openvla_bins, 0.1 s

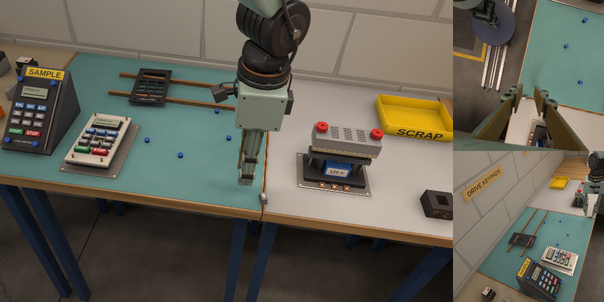R 42 39 788, -8 71 70, 3 -70 71, 33. Camera 669, 6 -71 -70

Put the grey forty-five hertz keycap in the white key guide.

138 136 132 129 120 120 48
